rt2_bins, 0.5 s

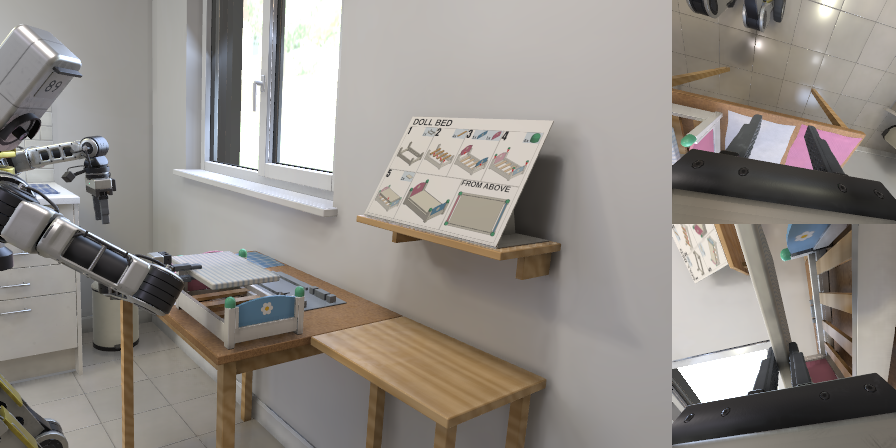R 482 -59 157, 100 0 0, 0 0 -100, 15. L 348 320 242, 9 0 -100, -1 100 0, 60. Base. Camera -65 -1362 547, 60 78 -18, 80 -60 6

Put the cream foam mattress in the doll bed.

0 126 133 108 128 138 128 255 128 128 128 128 128 128 115 128 128 128
